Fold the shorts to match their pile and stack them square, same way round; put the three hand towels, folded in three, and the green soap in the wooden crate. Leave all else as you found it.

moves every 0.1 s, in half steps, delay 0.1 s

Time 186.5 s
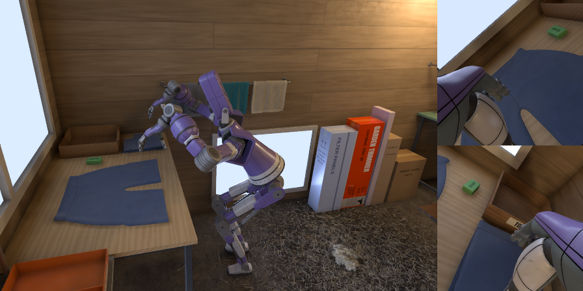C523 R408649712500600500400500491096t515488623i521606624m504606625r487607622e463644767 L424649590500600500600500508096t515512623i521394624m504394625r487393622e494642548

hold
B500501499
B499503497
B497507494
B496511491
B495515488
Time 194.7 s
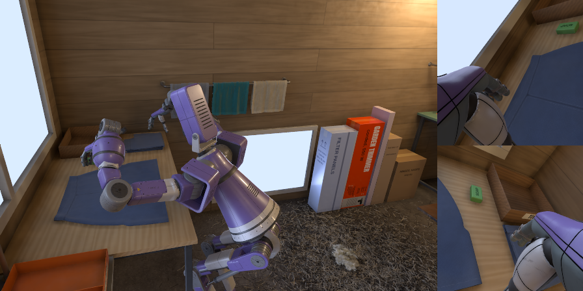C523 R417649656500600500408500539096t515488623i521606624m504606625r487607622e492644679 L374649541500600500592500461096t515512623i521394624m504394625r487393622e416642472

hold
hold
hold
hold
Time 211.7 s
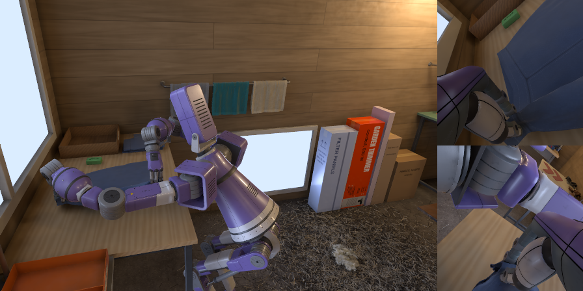C523 R439666543500600499528499404000t514536624i521550625m503550625r487547622e447634636 L332686532489599497536501407001t516464625i521448626m501450626r488453622e408657482

R490468539 L500486508
R487470540 L500486508
R487474540 L497488510499500502500
R489476541 L497488510
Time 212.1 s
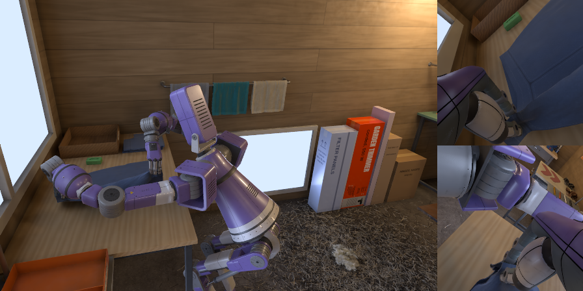C523 R437659550500600499528499404000t514536624i521550625m503550625r487547622e449633639 L332683533488599497536501407001t516464625i521448626m501450626r488453622e408656482

R489478541 L498490508
R490484539 L498490508
R488486536e512496518 L498492508499500502500
R489488532e514494518 L498492506
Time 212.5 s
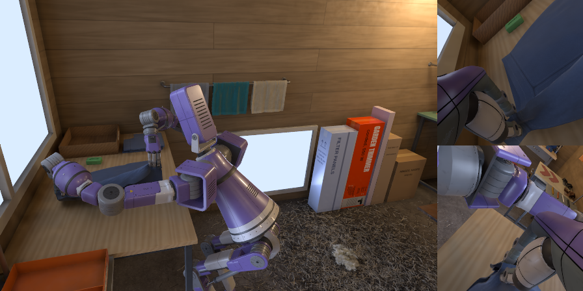C523 R434655559500600499528499404000t514536624i521550625m503550625r487547622e452634644 L331681535487599497536501407001t516464625i521448626m501450626r488453622e407655484

R492490529 L498494506
R495494517
hold
hold
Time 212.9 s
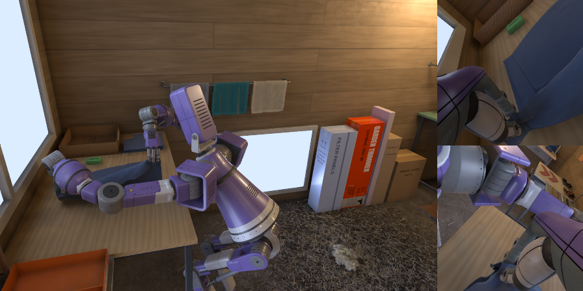C523 R432653565500600499528499404000t514536624i521550625m503550625r487547622e454633647 L331679537487599496536501407001t516464625i521448626m502450626r488453622e406654485

R502500501
hold
R500500500
hold
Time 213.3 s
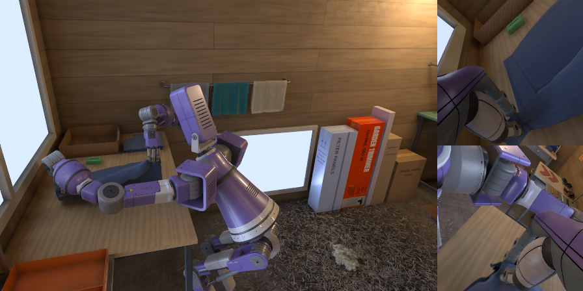C523 R432653565500600500528500404000t514536624i521550625m503550625r487547622e454633647 L331679537487599496536501407000t516464625i521448626m502450626r488453622e406654485

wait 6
L500498500 B501499500
B503496500
B508489500
B513483500
B518477500
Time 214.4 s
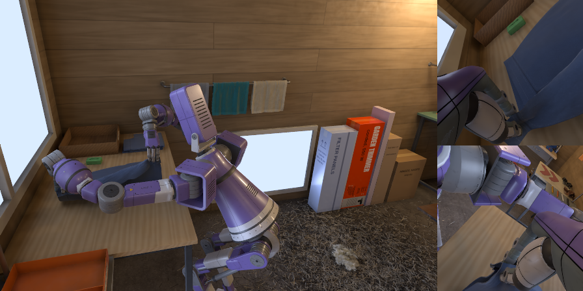C523 R432653567500600500528500404000t514536624i521550625m503550625r487547622e453633650 L331679538487599497536502407000t516464625i521448626m502450626r488453622e406654487

B522472500
B525468501
B526467501
B526466500
